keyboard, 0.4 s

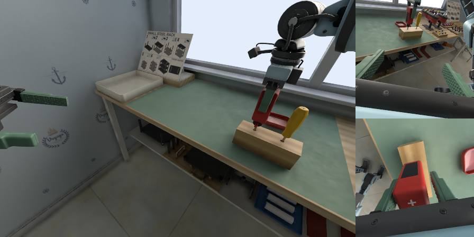R 274 216 375, 1 100 1, 64 -1 77, 58. L -238 145 205, 94 26 22, 23 -1 -97, 110. Base. Camera 395, 0 59 81, 100 0 0

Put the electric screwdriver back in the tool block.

R> a1 r54 s1 z6
